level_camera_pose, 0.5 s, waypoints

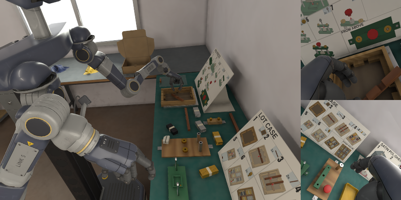R -106 410 287, 0 100 0, 100 0 -4, 96, tips 15 -12 123, 23 106 124, 6 106 125, -9 40 66, -21 39 60. L 103 702 1133, 1 98 -20, -98 -3 -21, 26, tips 15 -26 124, 24 -67 125, 6 -68 125, -10 -41 65, -22 -39 58. Base. Camera 782, -7 56 82, 99 12 0
R474603322500600500600500496096t500500500i500500500m500500500r500500500l500500500 L526675533501598480402497479026t500500500i500500500m500500500r500500500l500500500 B500500500

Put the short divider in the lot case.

R474602322 L525682526502597474407492465027t500501500i500499500m500499500r500500501l500500501
